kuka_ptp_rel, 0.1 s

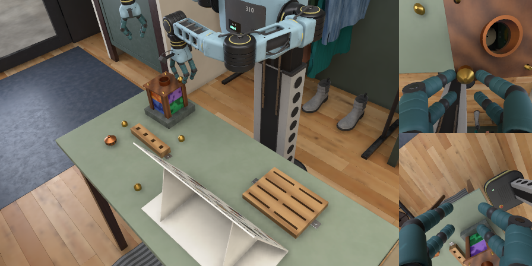R joints 89 97 -70 121 -80 106 55, 343 -415 250, 0 0 -100, -87 50 0, 34, tips 18 -25 132, 19 26 131, -19 25 131, -19 -25 131. L joints 91 -3 -89 93 -88 91 4, 338 -112 165, -2 0 -100, -4 -100 0, 26, tips 18 21 131, 19 -21 131, -19 -21 131, -19 21 131. Torso joints 727. Base. Camera 988 817 895, -44 -59 -67, -75 66 -10

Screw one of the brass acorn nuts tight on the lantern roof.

R: GRIP(33.9)
L: PTP_REL {A1 0.11, A2 -0.58, A3 -0.14, A4 -1.02, A5 -0.01, A6 -0.33, A7 12.37}
L: GRIP(27.2)
